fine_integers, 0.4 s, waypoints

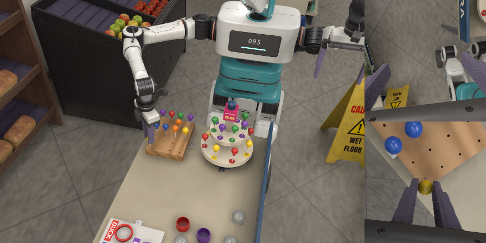R 506 -344 52, 0 0 -100, 72 70 0, 25. L 340 300 353, 0 0 -100, 0 -100 0, 128. Base. Camera 1386 25 1027, -71 -19 -68, -25 97 0
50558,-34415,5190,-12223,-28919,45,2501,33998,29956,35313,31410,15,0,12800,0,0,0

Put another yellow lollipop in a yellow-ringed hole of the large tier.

50555,-34409,6340,-12230,-28928,38,2050,33997,29959,35312,31410,15,-1,12800,-2,7,0
